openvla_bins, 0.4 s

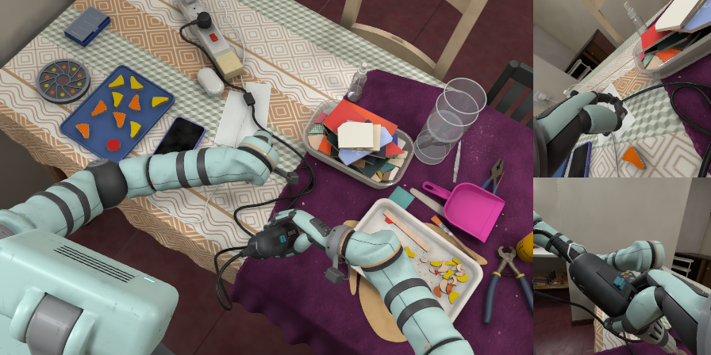R 10 112 1053, -76 40 51, -38 -91 16, 27, tips 12 14 105, 18 57 107, 2 52 106. L -12 -39 1256, -7 43 90, -10 89 -44, 0, tips 28 -66 80, 24 -92 102, 5 -34 54. Base. Camera 1155, 7 -44 -90

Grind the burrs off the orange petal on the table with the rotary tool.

128 128 128 128 128 128 38 128 128 128 128 128 128 128 128 128 128 128 128 128 128 128 64 123 165 148 122 129 129 128 126 132 128 128 128
